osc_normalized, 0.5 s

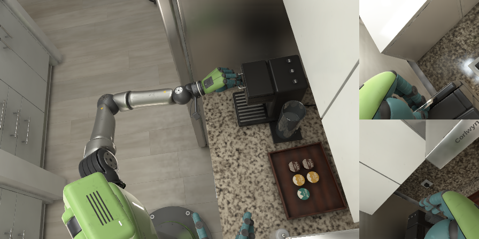R 345 -114 1480, 37 93 -6, 90 -38 -21, 96, tips 15 -12 123, 21 106 124, 4 106 125, -13 107 122, -28 104 102. L 630 333 1170, 89 -14 -43, -41 13 -90, 0, tips 15 -41 124, 23 -50 125, 6 -50 124, -10 -40 65, -21 -39 58. Camera 327 -192 2213, 3 42 -91, 91 -39 -15

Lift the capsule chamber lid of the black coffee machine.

[0.000, 0.000, 0.000, 0.000, 0.000, 0.000, -1.00, 0.000, 0.000, 0.000, 0.000, 0.000, 0.000, 0.000, 0.000, 0.000, 0.000, 0.000, 0.000, 0.000, 0.000, 0.000, 0.012, -0.002, 0.098, 0.000, 0.000, 0.000, 1.00, 0.012, -0.061, -0.050, -0.006, 0.026, -0.015, -0.002, 0.024, -0.017, 0.001, 0.001, -0.028, 0.003, -0.007, -0.015]
